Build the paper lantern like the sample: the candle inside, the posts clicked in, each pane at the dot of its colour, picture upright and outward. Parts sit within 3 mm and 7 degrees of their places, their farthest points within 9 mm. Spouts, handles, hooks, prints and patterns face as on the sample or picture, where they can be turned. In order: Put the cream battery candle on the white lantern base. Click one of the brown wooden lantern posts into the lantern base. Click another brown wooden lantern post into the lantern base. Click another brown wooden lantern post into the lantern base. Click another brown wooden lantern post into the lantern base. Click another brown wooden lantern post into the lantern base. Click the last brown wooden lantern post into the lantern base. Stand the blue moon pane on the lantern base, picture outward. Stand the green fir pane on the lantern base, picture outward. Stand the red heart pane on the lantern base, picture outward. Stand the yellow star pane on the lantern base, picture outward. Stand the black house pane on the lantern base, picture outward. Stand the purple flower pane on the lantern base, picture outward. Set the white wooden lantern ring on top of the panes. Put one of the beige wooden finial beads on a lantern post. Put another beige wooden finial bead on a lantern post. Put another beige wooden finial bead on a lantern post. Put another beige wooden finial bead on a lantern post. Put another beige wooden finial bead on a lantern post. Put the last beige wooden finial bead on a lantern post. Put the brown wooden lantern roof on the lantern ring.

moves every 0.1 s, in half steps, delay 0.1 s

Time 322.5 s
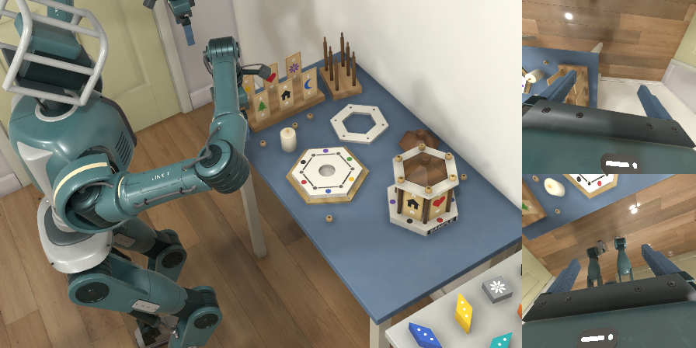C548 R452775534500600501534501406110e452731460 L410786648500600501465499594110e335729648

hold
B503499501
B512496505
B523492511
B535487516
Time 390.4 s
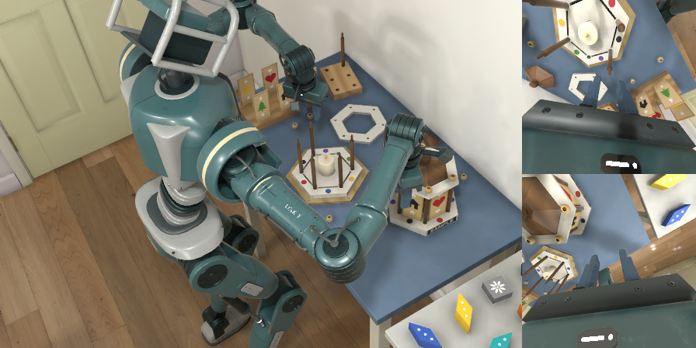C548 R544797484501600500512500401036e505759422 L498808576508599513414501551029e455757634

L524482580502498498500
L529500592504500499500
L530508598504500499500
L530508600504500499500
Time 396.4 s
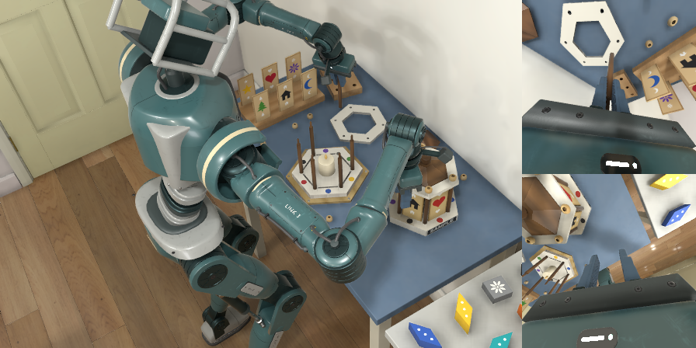C548 R544797484501600500512500401036e505759422 L520818608516595526414500550010e452763637

L489500396
L487500398
L488502404
L490510420
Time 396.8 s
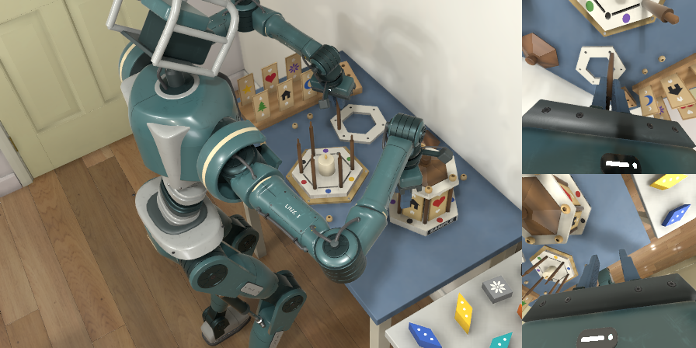C548 R544797484501600500512500401036e505759422 L517818585516595526414500550010e461763627

L493520441
L496526465
L500528484
L500520496
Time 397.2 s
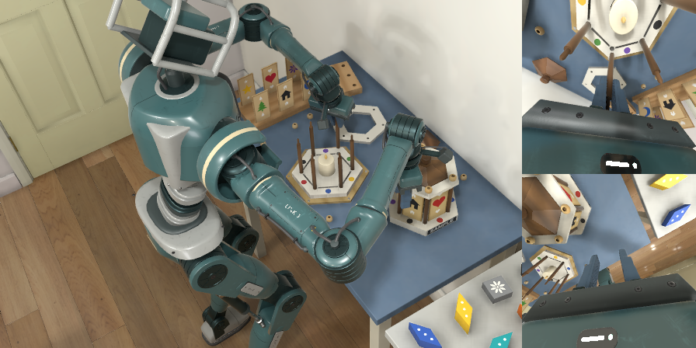C548 R544797484501600500512500401036e505759422 L515823574515595526414500550010e464766621

hold
hold
hold
L500502500
L500506502500502500500
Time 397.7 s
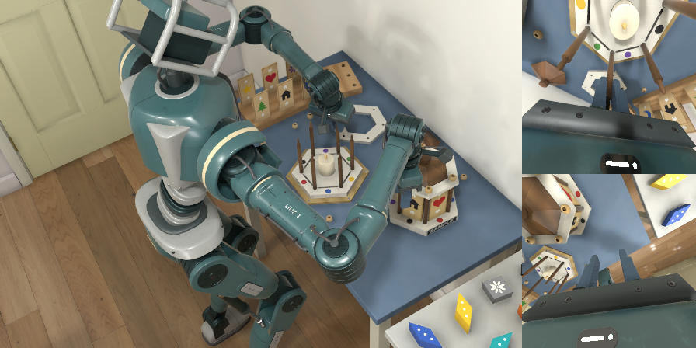C548 R544797484501600500512500401036e505759422 L515825574516595526414501550010e464767621

L500510502
L500512500
L500512500
L500512500
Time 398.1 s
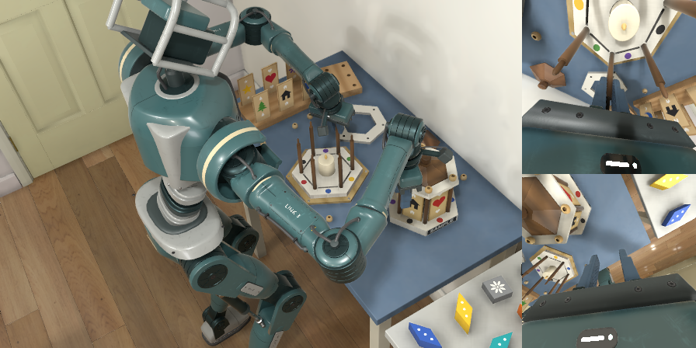C548 R544797484501600500512500401036e505759422 L515827574516595525414500551010e464768621

L500510500
L500510500
L500512500
L500512500
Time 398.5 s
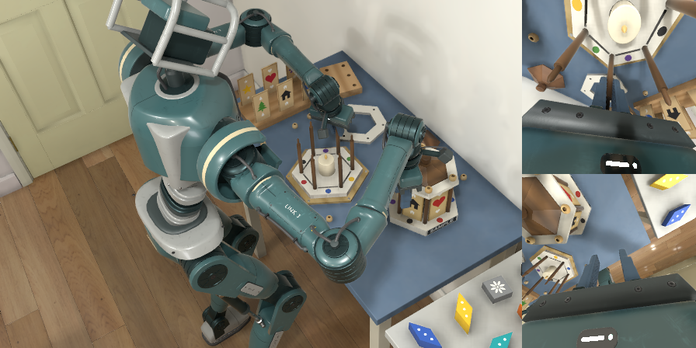C548 R544797484501600500512500401036e505759422 L515830574516595526414500551010e464769621

L500512500
L500516500
L500520500
L500524502
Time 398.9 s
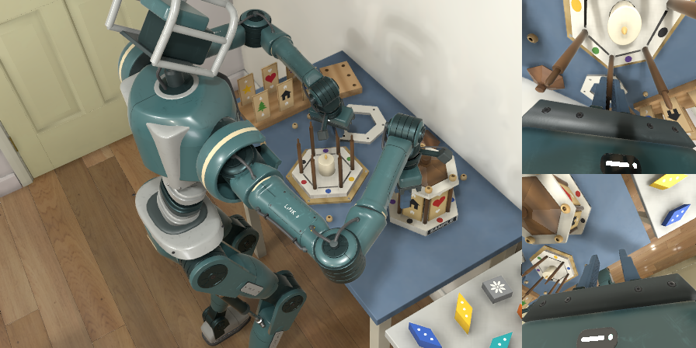C548 R544797484501600500512500401036e505759422 L515830574516595526414501551010e464769621

L500526502
hold
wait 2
L500510500
L500502500498500502519
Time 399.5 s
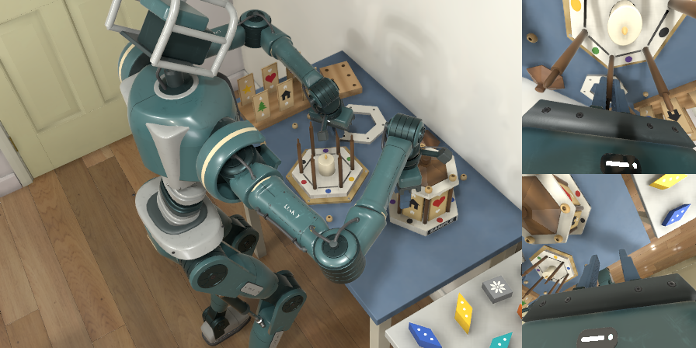C548 R544797484501600500512500401036e505759422 L515830574516595526414501551010e464769621

L500500500
hold
hold
L500496500
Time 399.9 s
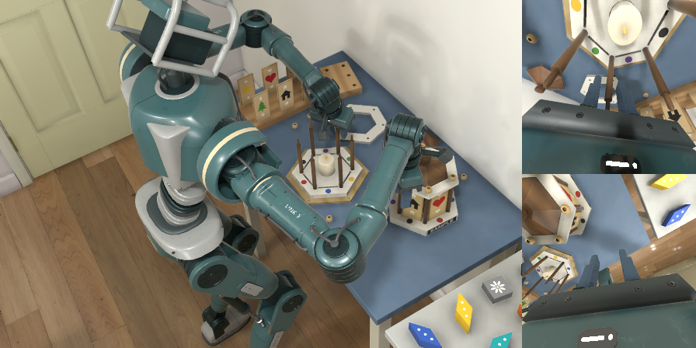C548 R544797484501600500512500401036e505759422 L515830574516595525414501551029e464769621

L500484500
L500466500
L500442500
L500426502
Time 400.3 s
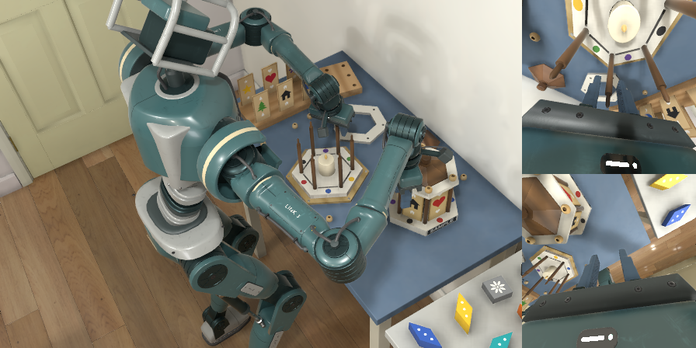C548 R544797484501600500512500401036e505759422 L515825574516595525414501551029e464765621

L499424506
L497434512500504500500
L492460529498508502500
L486486549498512504496
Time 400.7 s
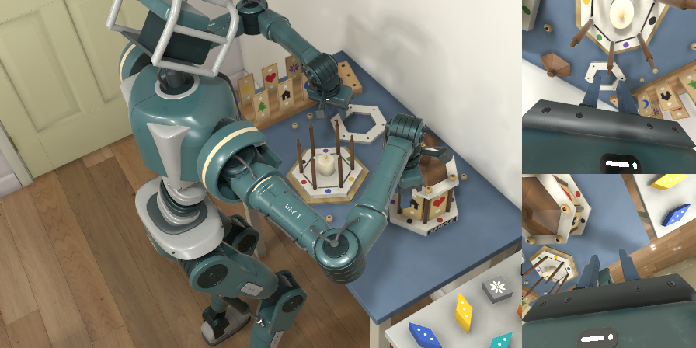C548 R544797484501600500512500401036e505759422 L515810576516596525415501553029e462758625

L481502570496518503500
L477510586496522503500
L474516595495522505500
L474516597495524505500
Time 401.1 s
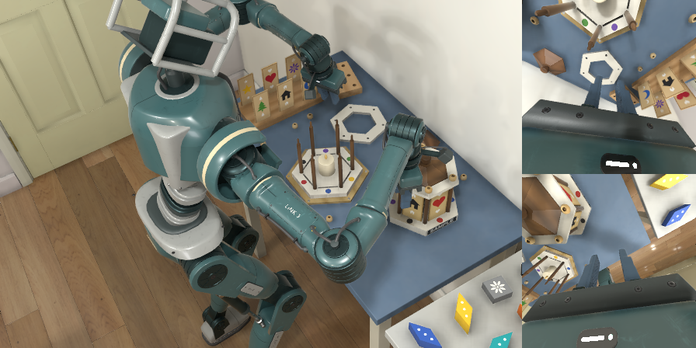C548 R544797484501600500512500401036e505759422 L511810589517597520422501563025e453759636

L474516595495524505500
L474514595495524505500
L474514595495524505500
L474514595495524505500
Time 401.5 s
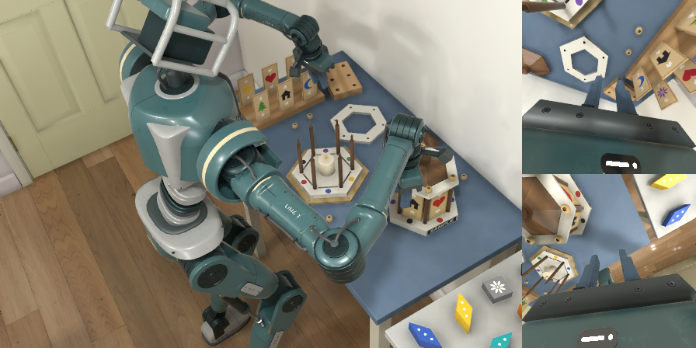C548 R544797484501600500512500401036e505759422 L505814614516598513436500577025e433761651

L475514588497522506500
L478512576497520506500
L485508559498514504500
L489504539500508504500
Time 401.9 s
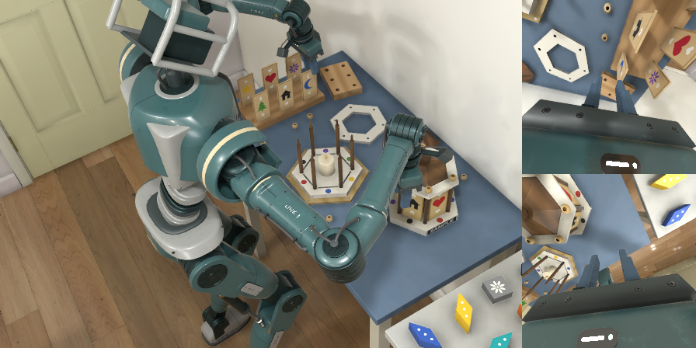C548 R544797484501600500512500401036e505759422 L500816632514599508449500586025e422763655

L496502518502504502500
L500502504
L500500500500500500500
hold
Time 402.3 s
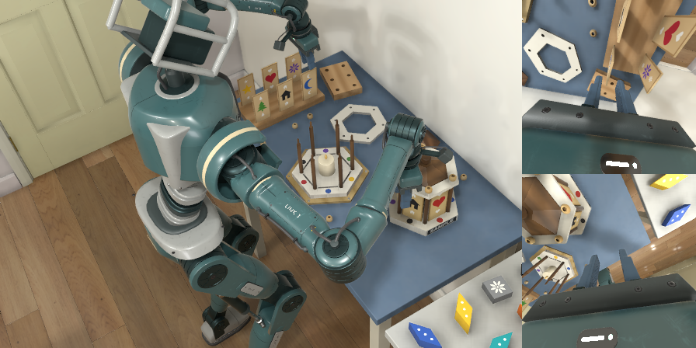C548 R544797484501600500512500401036e505759422 L499817636513599507452500588025e421763656

L500502500
L498512504500500498500
L495526505
L496542503
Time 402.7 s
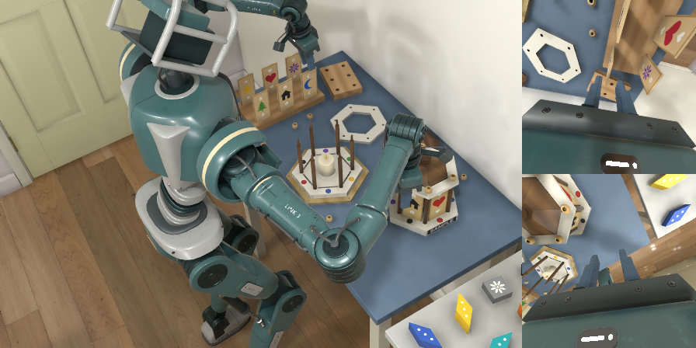C548 R544797484501600500512500401036e505759422 L498820636513599507452500588025e420764656

L498550502
L500542500
L500530500
L500516500
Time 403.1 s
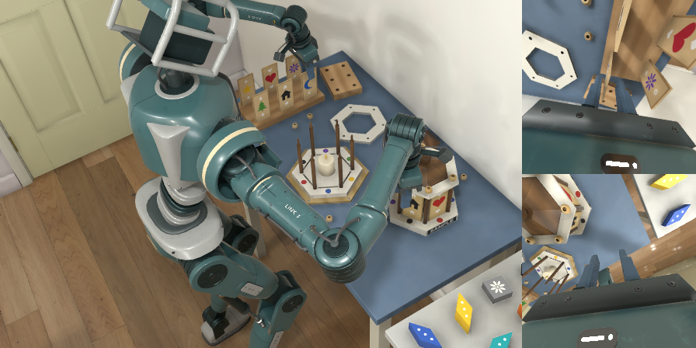C548 R544797484501600500512500401036e505759422 L498829637513599507452500588025e420768656

L500506500
hold
L500500500500500498475
hold
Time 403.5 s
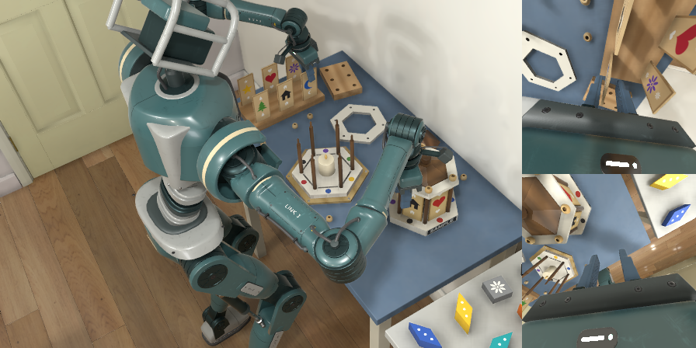C548 R544797484501600500512500401036e505759422 L498829637514599507452500588020e419768656

L500500500500500500500
hold
hold
hold
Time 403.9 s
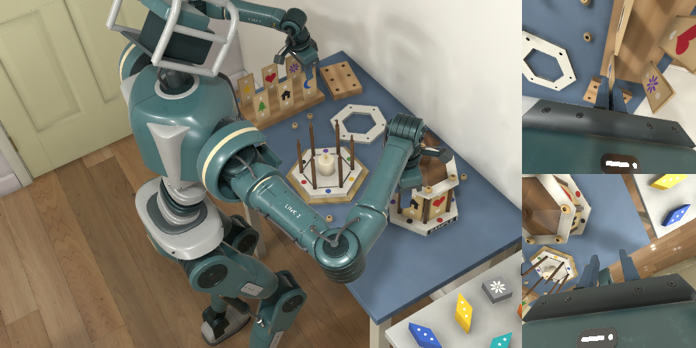C548 R544797484501600500512500401036e505759422 L498829637514599508452500588004e419768656

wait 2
L500482500
L500464500
L500440496
L501424490500502500500
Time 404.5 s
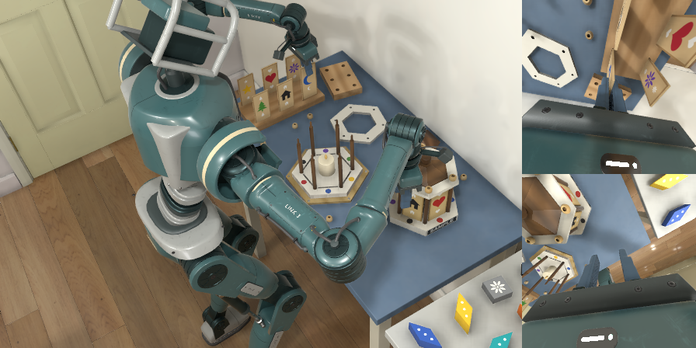C548 R544797484501600500512500401036e505759422 L498822636514599508452500588004e419765656

L501412476502504502500
L501412460504506502500
L503422440506508503500
L506438422506512503500
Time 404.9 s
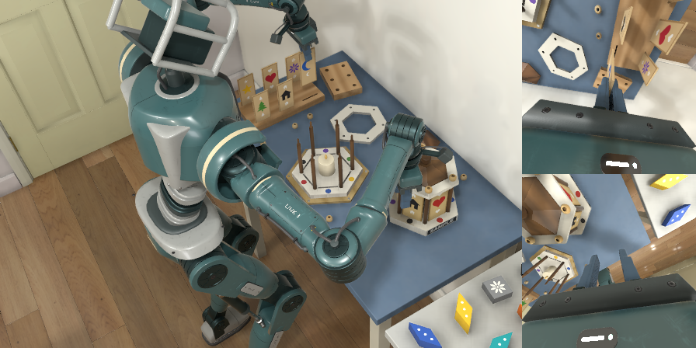C548 R544797484501600500512500401036e505759422 L498803628513599509456497590004e424757655

L505456410506514503500
L506470406508514501500
L506474402508514501500e561470465
L506474400508514501500
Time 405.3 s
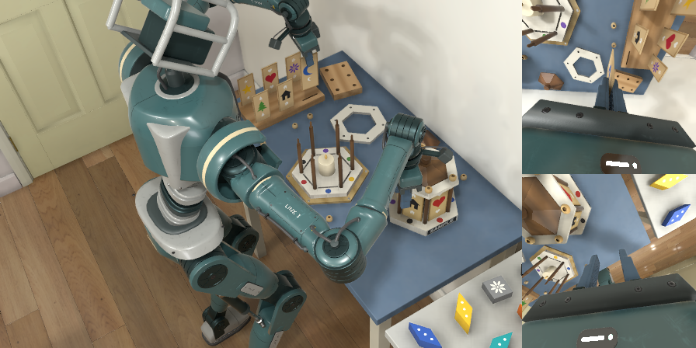C548 R544797484501600500512500401036e505759422 L500795607514598514466492594004e436751648

L506476402508514501500
L506476402508514501500
L506474402508514501500e560456439
L506474400506514501500e553444432
